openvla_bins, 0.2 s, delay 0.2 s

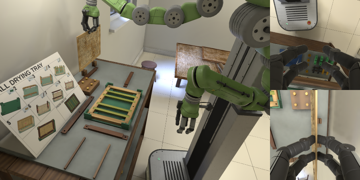R -274 -361 1077, -19 80 57, -95 -30 10, 0, tips 18 -4 146, 18 8 146, -18 7 146, -18 -5 145. L 206 161 765, -9 82 56, -8 55 -83, 27, tips 18 21 146, 18 -21 146, -18 -22 146, -18 22 146. Base. Camera 665, 10 -82 -56

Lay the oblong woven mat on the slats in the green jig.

128 129 127 128 128 128 0 128 128 128 128 128 128 128 128 128 128 128 128 128 129 128 128 128 128 54 128 128 128 128 128 128 128 128 128 128 128 128 90 137 129
